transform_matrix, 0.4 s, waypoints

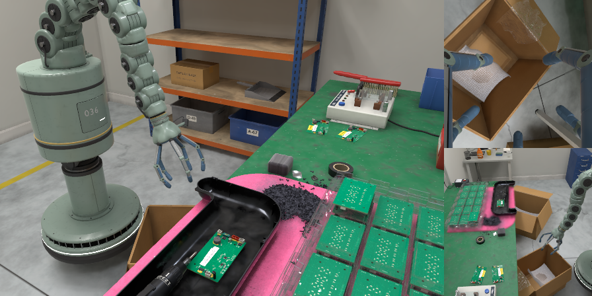R 540 1 609, 41 0 -91, 31 -94 14, 120, tips 0 -67 191, 63 -20 192, 39 53 191, -39 54 191, -63 -21 191. Camera 1155 -804 1241, -44 77 -46, 87 50 0
matrix: 0.857 0.311 0.411 0.540 0.341 -0.940 0.002 0.001 0.387 0.138 -0.912 0.609; gripper: 0.120; thumb: 0.000 -0.067 0.191; index: 0.063 -0.020 0.192; middle: 0.039 0.053 0.191; ring: -0.039 0.054 0.191; little: -0.063 -0.021 0.191

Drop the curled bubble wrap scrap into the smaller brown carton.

done
